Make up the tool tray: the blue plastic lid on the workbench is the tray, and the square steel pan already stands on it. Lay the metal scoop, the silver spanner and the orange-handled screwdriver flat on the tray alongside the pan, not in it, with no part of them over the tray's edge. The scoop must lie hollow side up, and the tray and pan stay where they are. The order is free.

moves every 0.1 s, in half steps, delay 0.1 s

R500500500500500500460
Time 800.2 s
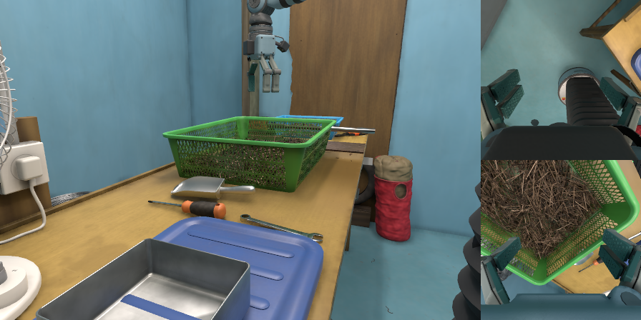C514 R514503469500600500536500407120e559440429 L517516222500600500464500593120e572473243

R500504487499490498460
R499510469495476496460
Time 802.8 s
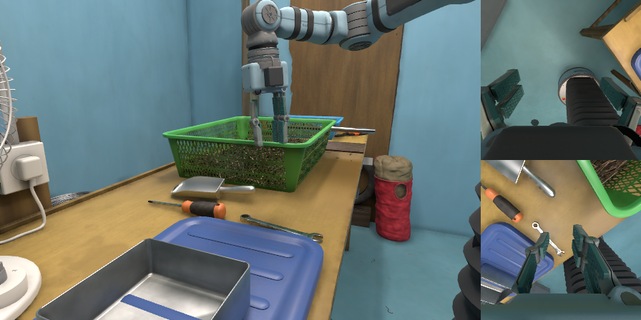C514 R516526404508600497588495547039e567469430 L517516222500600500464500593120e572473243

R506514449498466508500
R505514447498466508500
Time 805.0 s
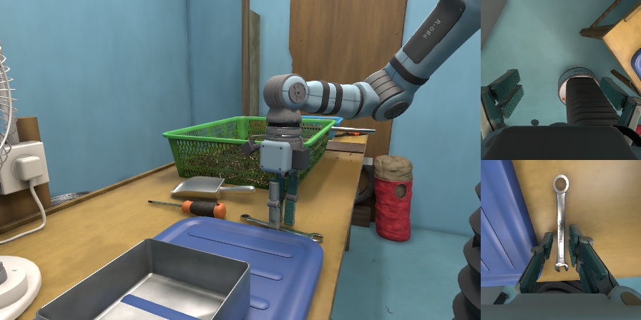C514 R519561382497600494554507584027e576505409 L517516222500600500464500593120e572473243

hold
hold
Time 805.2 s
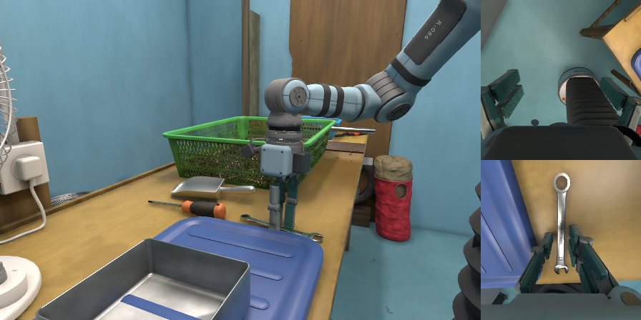C514 R519561382496600494554507584026e576505409 L517516222500600500464500593120e572473243

R500502500500502500474
hold
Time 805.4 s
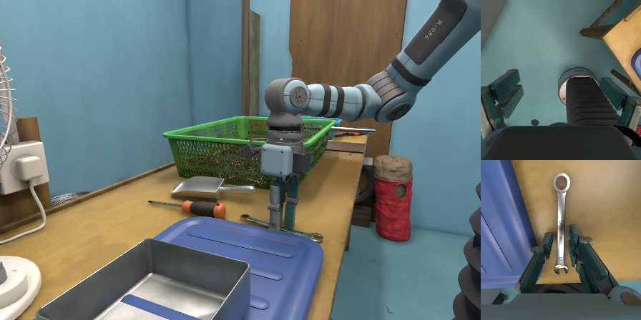C514 R519561382496600494554507584023e576505409 L517516222500600500464500593120e572473243

hold
hold
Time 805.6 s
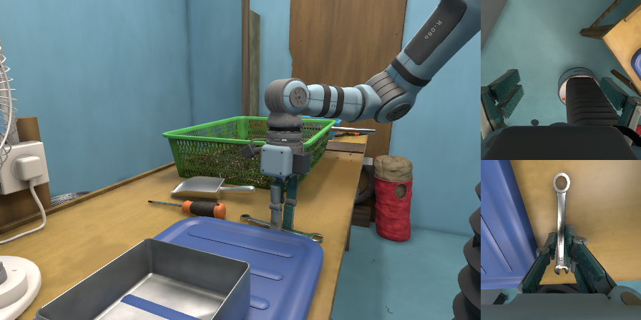C514 R519561382496600494554507584013e576505409 L517516222500600500464500593120e572473243

hold
hold
R497474495
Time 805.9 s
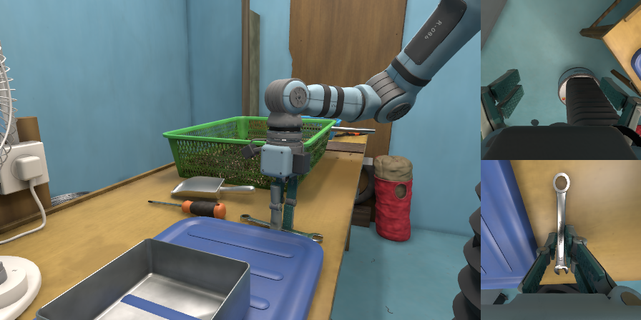C514 R519561382496600494555507584013e576505409 L517516222500600500464500593120e572473243

R494450489
R492442489
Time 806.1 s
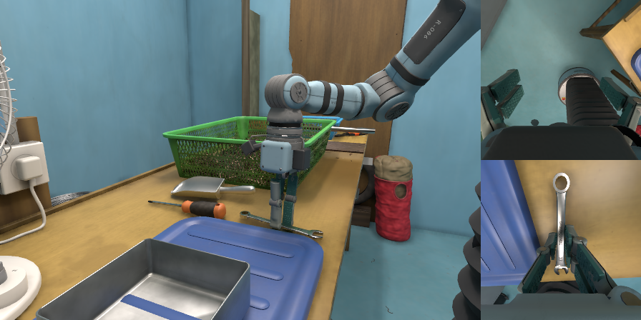C514 R518556381496600495555507583013e575504410 L517516222500600500464500593120e572473243

R493448490
R497466495
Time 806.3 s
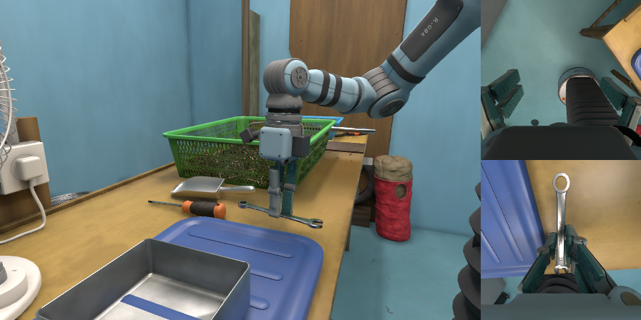C514 R518551380496600495555507584013e573502411 L517516222500600500464500593120e572473243

R499488498
hold
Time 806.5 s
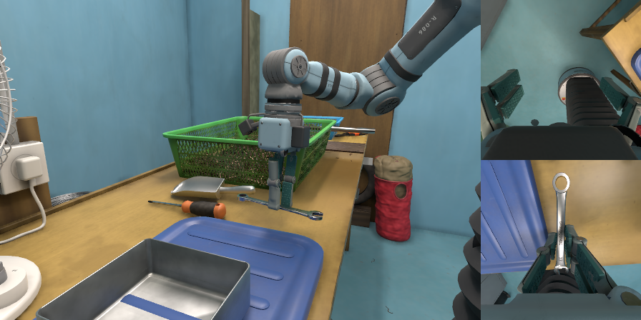C514 R518549380496600494555507584013e572502411 L517516222500600500464500593120e572473243

hold
R486498478500496500500
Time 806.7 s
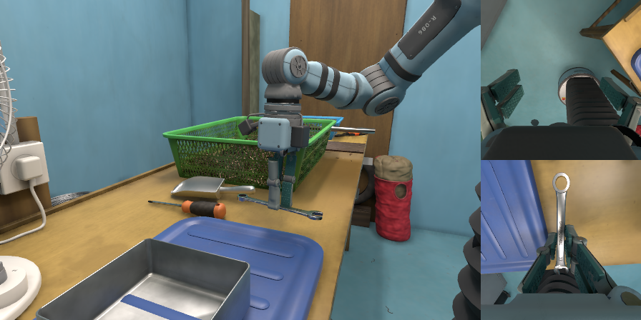C514 R517549380496600494555507584013e572502411 L517516222500600500464500593120e572473243

R471498454500492500500
R458496436500490500500
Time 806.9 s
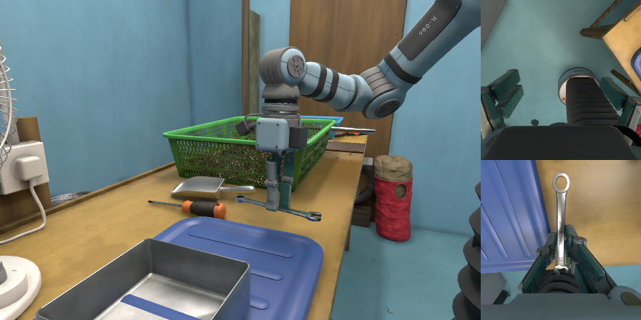C514 R515549375497600494552507585013e569505404 L518516223500600500464500593120e572473243

R453496426501488502500
R454496425501488502500
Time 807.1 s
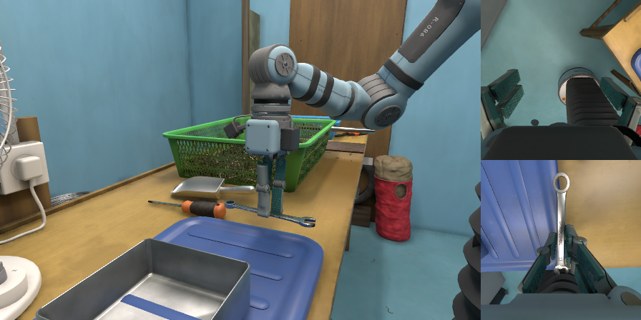C514 R510549367498600494548506587013e564509393 L517516222500600500464500593120e572473243

R458500432501490502500
R464506442499490503500
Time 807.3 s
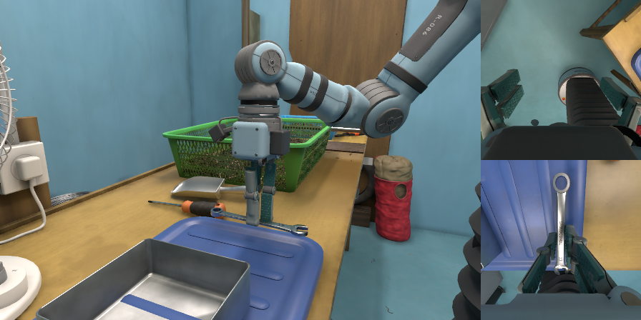C514 R505549360498600494545506589013e560510383 L517516222500600500464500593120e572473243

R471512452499492503500
R480520468499494503500
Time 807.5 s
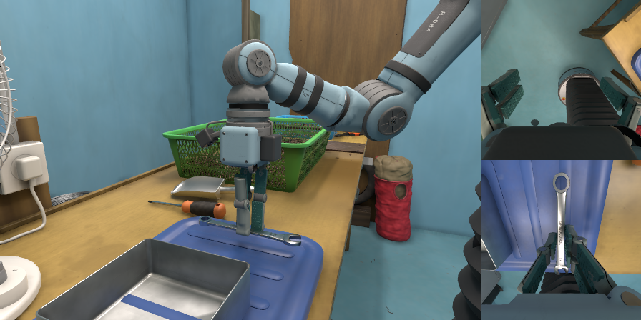C514 R502551355499600494542506591013e558509376 L517516222500600500464500593120e572473243

R488526482
R493524492
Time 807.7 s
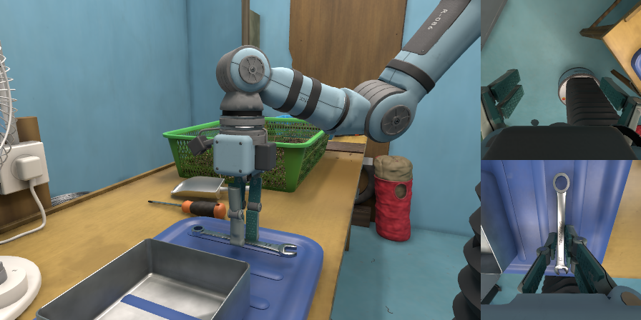C514 R500553352498600494540506591013e557509373 L517516222500600500464500593120e572473243

R499520498501500502510
R501510502501500502508
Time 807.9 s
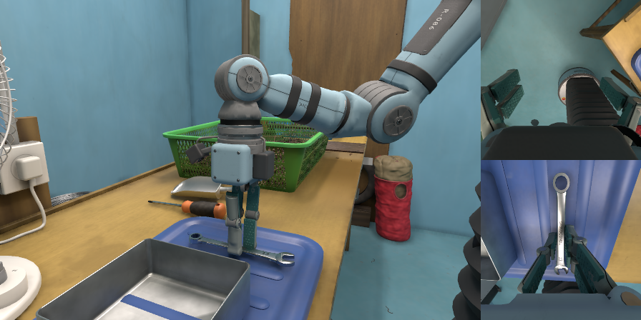C514 R500556352498600494540506591014e558510373 L517516222500600500464500593120e572473243

R501504502
hold
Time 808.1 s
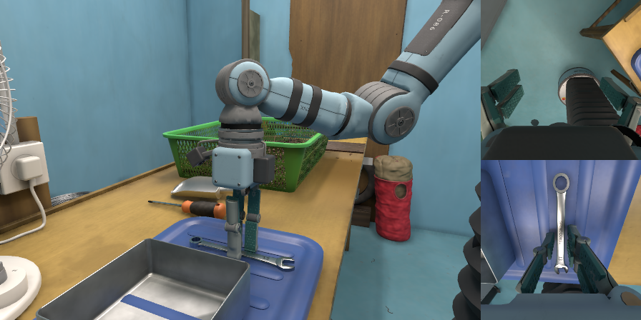C514 R500556352498600494540506591021e558510373 L517516222500600500464500593120e572473243

hold
hold
R498472505498498501538
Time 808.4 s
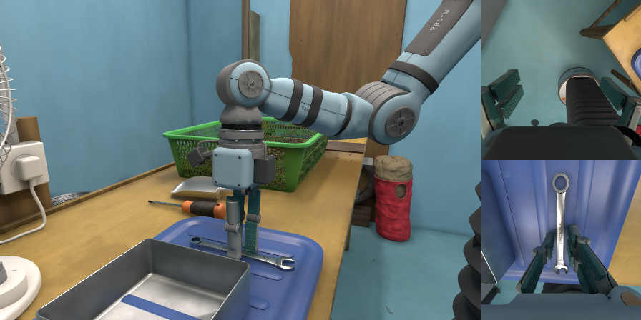C514 R500556352497600494540506591021e558510373 L517516222500600500464500593120e572473243

R497446515498498501540
R488440545505496504540
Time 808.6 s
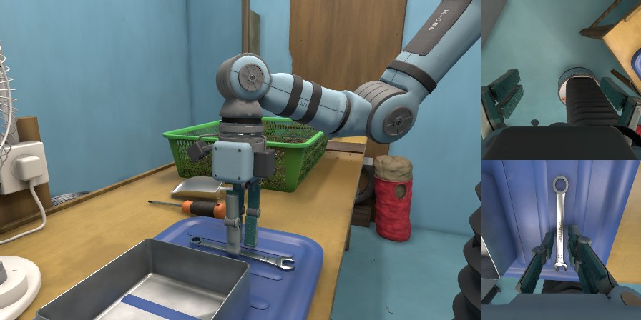C514 R500551353497600493540507592037e557509375 L517516222500600500464500593120e572473243

R479450575513494507540
R474470594514494508534
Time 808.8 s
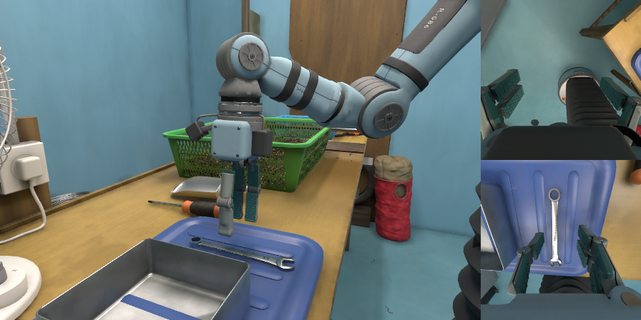C514 R498545361494600497537505593075e555507380 L517516222500600500464500593120e572473243

R469486606514494508500
R467496607513494507500
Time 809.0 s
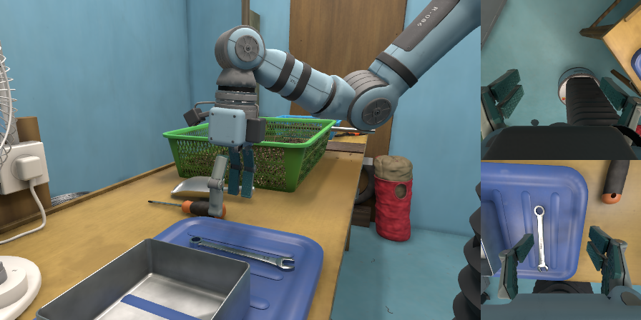C514 R494544372491600502535502594089e554504388 L517516222500600500464500593120e572473243

R467496607511494508500
R469496606512494509500
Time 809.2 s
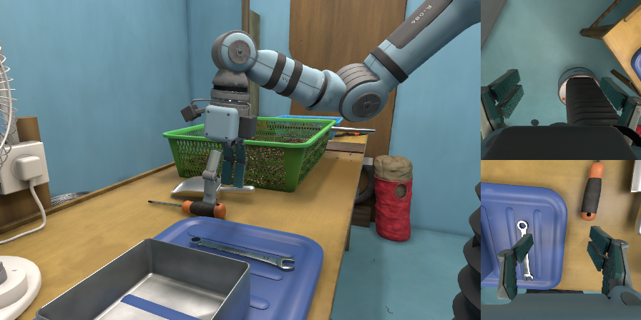C514 R490543386488599506532499595089e554501394 L517516222500600500464500593120e572473243

R469498606514494508500
R467498607514494508500
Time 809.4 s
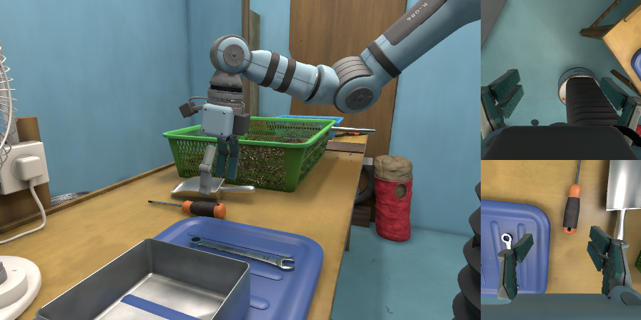C514 R487543395486599509531496595089e554497399 L517516222500600500464500593120e572473243

R468496604514494508500
R469496606515494510500
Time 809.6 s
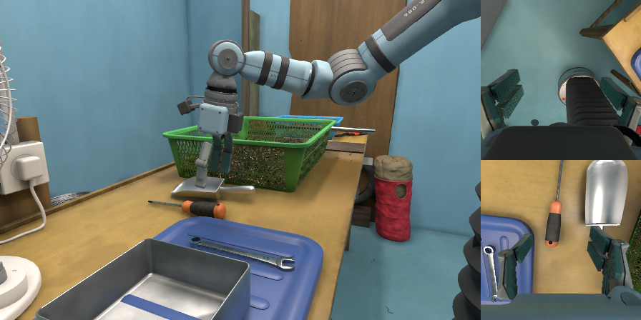C514 R484543406483598512528493596089e553494403 L517516222500600500464500593120e572473243

R469500601515494510500
R476508577511496508500
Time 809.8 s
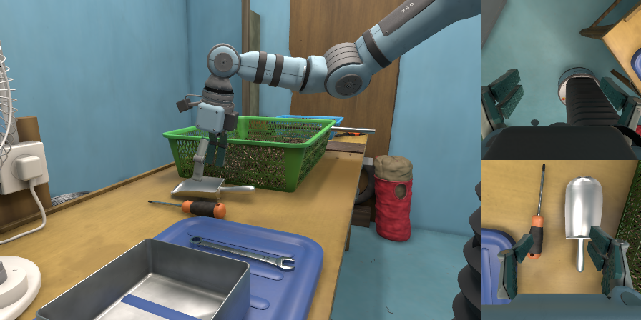C514 R480543416480597516526490596089e552491405 L517516222500600500464500593120e572473243

R483516552510496506500
R491512525
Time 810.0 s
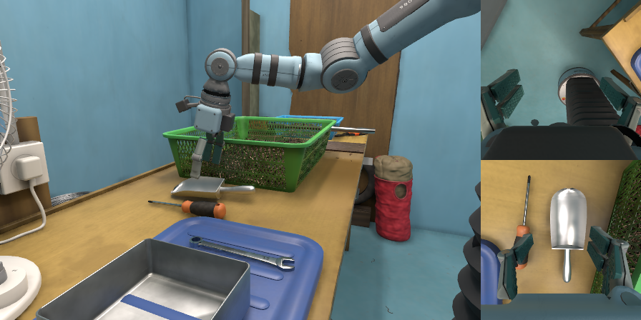C514 R478545423478596518525488596089e551489406 L517516222500600500464500593120e572473243

R496504509
hold
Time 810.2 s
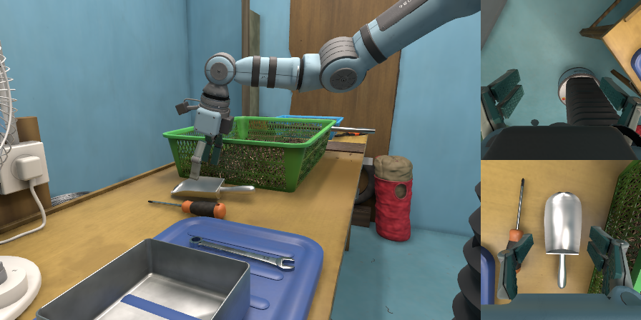C514 R478546424478596519525487596089e550489405 L517516222500600500464500593120e572473243

hold
R496522505
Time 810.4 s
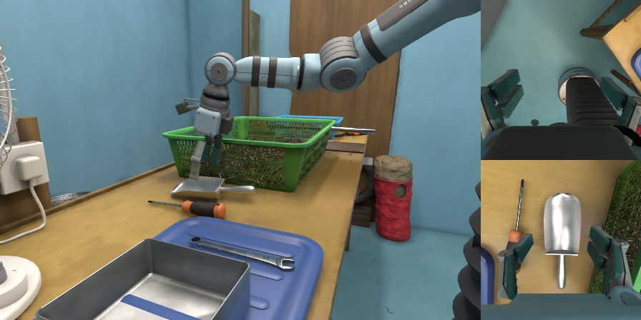C514 R478545424477595520525486596089e550490405 L517516222500600500464500593120e572473243

R492542511501502502500
R492546511
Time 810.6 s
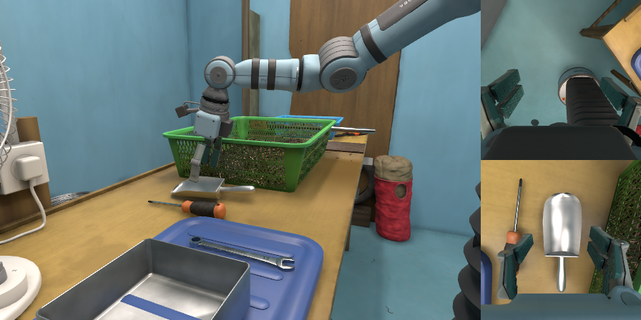C514 R477550425477595520526486596089e549490403 L517516222500600500464500593120e572473243

R495540507
R497530506
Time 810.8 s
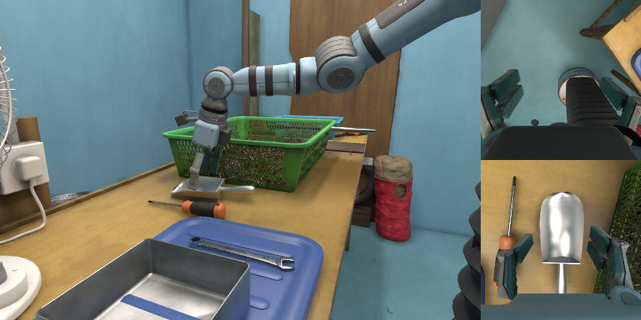C514 R476554426477595520526486596089e547489401 L517516222500600500464500593120e572473243

R497520504
R498510501
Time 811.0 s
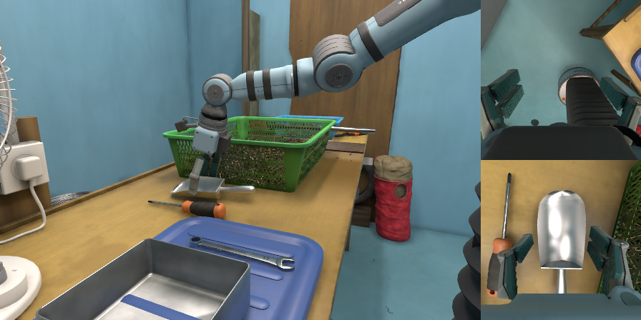C514 R476557426477595520526486596089e546489400 L517516222500600500464500593120e572473243

hold
R500502500500500500500
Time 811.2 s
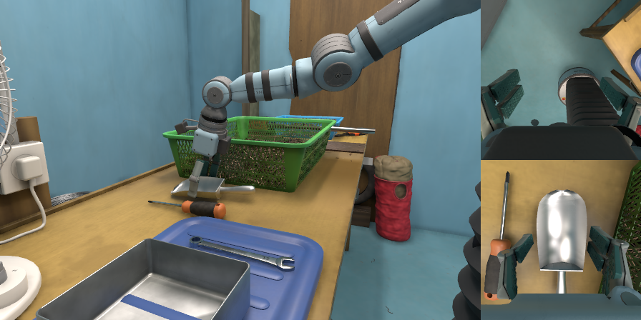C514 R476557426477595520526486596089e546489399 L517516222500600500464500593120e572473243

R500500500500500500460
R500500500500500500460
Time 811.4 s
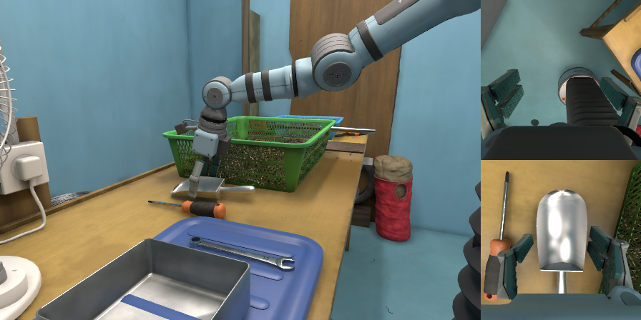C514 R476557426477595520526486596086e545489399 L517516222500600500464500593120e572473243

R500500500500500500460
R500500500500500500460
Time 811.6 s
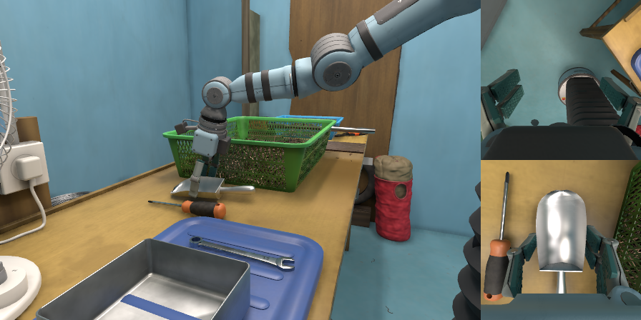C514 R476557426477595520526486596074e545488399 L517516222500600500464500593120e572473243

R500500500500500500490
R500500500500500500490
R502500499500500500490
hold
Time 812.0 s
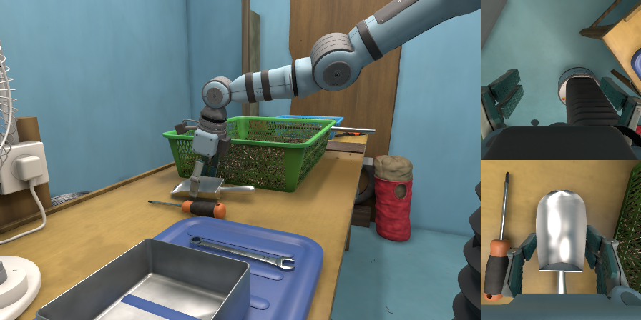C514 R476557426477595520526486596074e545489399 L517516222500600500464500593120e572473243

hold
R500500500
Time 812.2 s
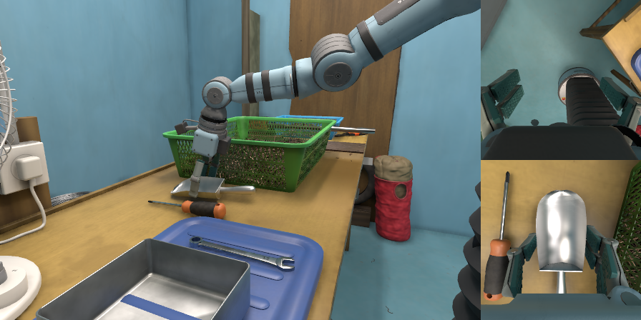C514 R476557426477595520526486596074e546489399 L517516222500600500464500593120e572473243

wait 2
R504476491
R509452479
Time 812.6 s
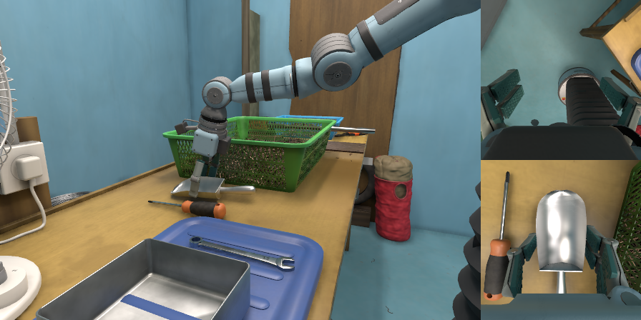C514 R476557426477595520526486596074e547490400 L517516222500600500464500593120e572473243

R512442475
R513446477
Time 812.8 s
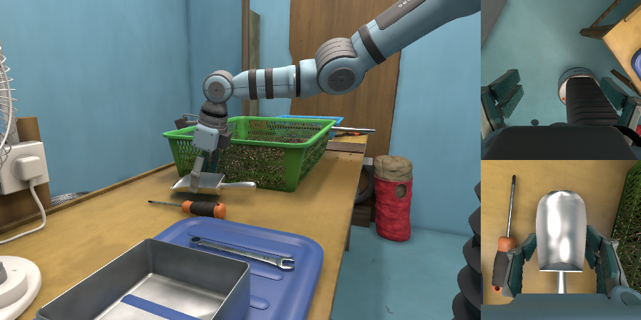C514 R477551424476595521526486595074e550491404 L517516222500600500464500593120e572473243

R507468487
R502488495
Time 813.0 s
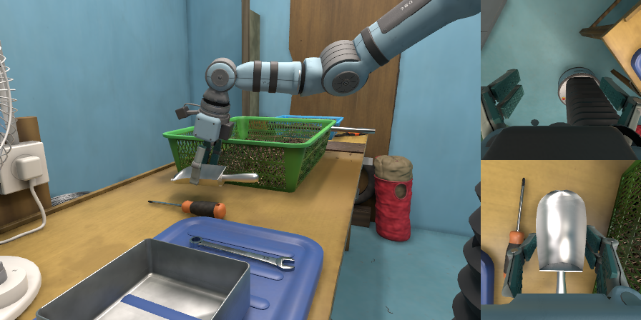C514 R478546421476595521526486596074e552491405 L517516222500600500464500593120e572473243

hold
hold
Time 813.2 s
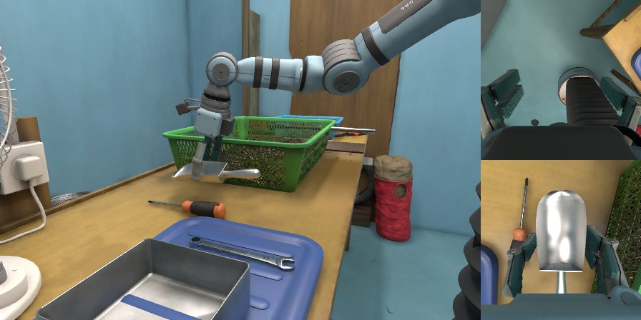C514 R478546421477595520526486596074e551491405 L517516222500600500464500593120e572473243

R508498485500478500500
R516498466500454500500
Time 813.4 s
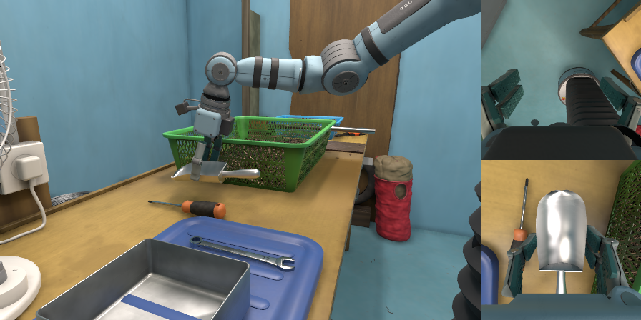C514 R478546421477595519524486596074e553491406 L517516222500600500464500593120e572473243

R519498460500444500500
R516498459499444498500
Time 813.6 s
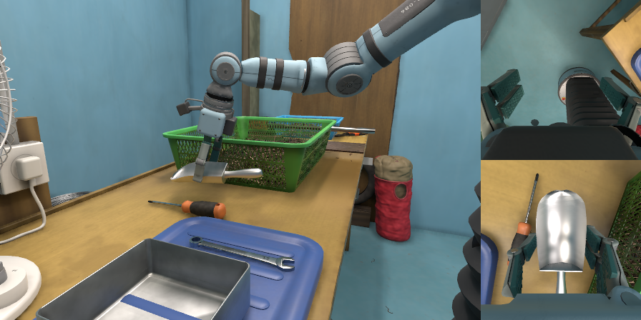C514 R480545417473595515505485599074e557492409 L517516222500600500464500593120e572473243

R517498461499446498500
R517500461497446499500
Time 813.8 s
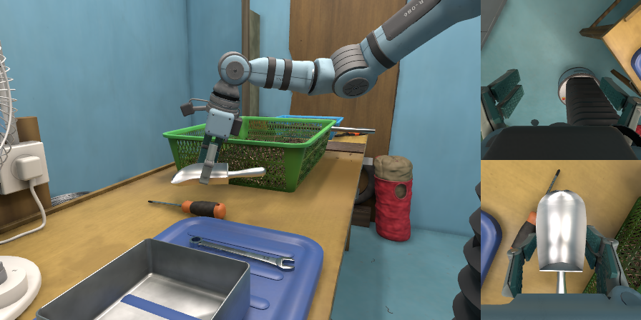C514 R481545413470595510485485598074e559493411 L517516222500600500464500593120e572473243

R518500458497444499500
R516498459499444498500
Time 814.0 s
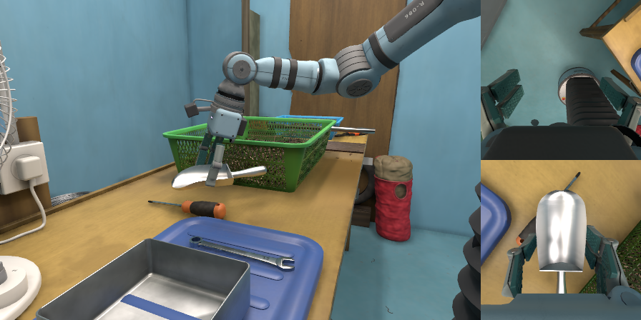C514 R483545408469595503465486593074e561492414 L517516222500600500464500593120e572473243

R519498460499446498500
R519498460499446498500
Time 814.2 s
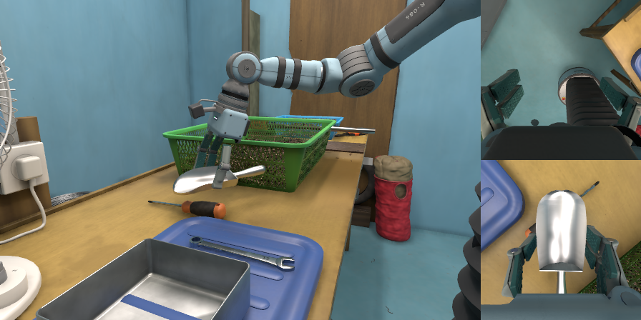C514 R485545404469595497447485584074e563492415 L517516222500600500464500593120e572473243

R519498460500444500500
R517498461500444500500
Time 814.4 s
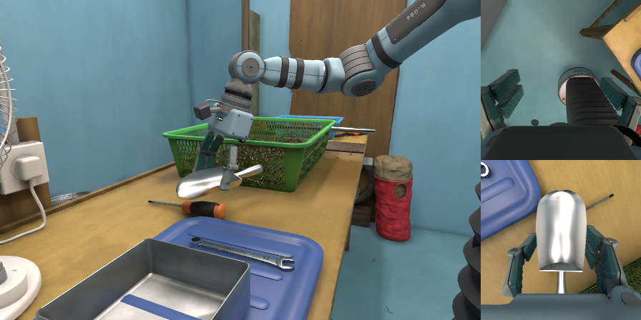C514 R487545400471595491431485571074e564492415 L517516222500600500464500593120e572473243

R517498461499446498500
R519498460499446498500
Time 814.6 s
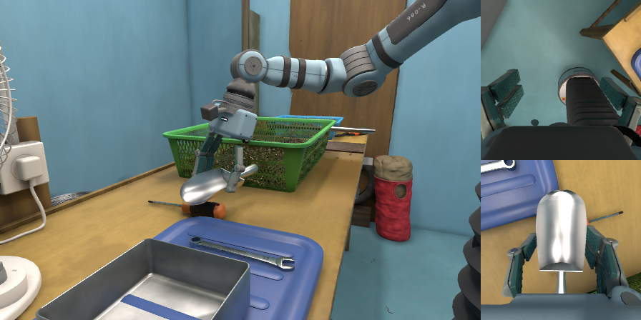C514 R489545396473595486418485556074e563493415 L517516222500600500464500593120e572473243

R519500460499446498500
R519500460499444498500
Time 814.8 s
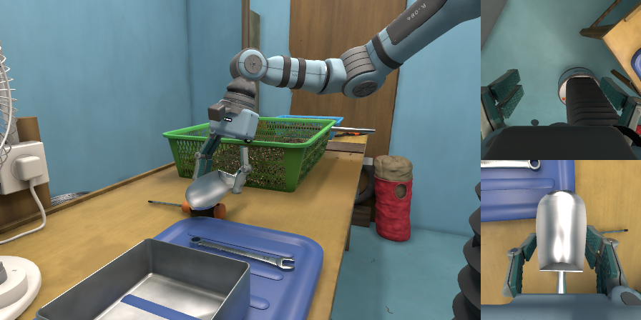C514 R491545391477595480409486538074e563493414 L517516222500600500464500593120e572473243

R517498461500446500500
R517496461500446500500
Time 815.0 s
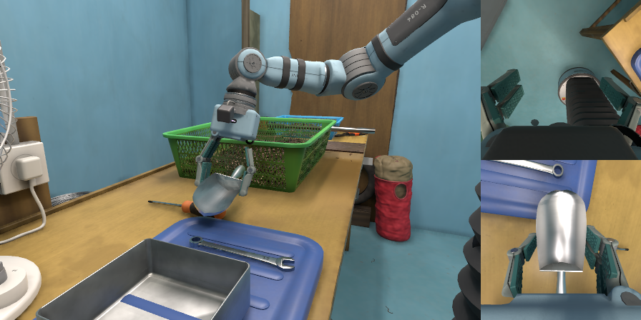C514 R493545387482595476403486518074e562494412 L517516222500600500464500593120e572473243

R517498461499446498500
R518498463499446498500
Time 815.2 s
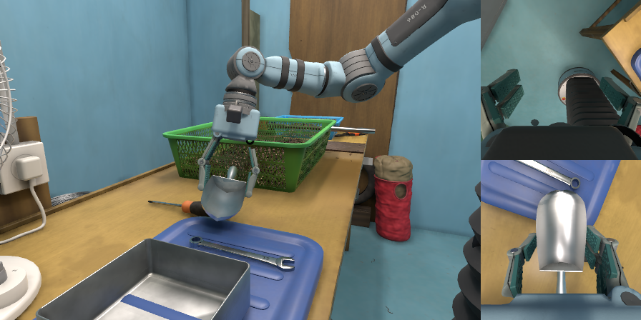C514 R495545383487595473401486498074e561496409 L517516222500600500464500593120e572473243

R519498460500446500500
R518498463500448500500
